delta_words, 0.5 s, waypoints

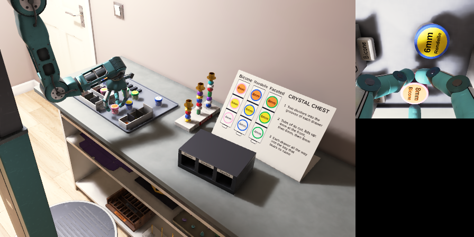R -256 833 1302, 0 100 0, 29 0 -96, 33, tips 0 -10 152, 9 5 152, -47 27 152. Base. Camera 1728, 2 57 82, 100 -3 0

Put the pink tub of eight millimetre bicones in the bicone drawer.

R left 1 close 7t500501500i500500500m510494500 B500500500
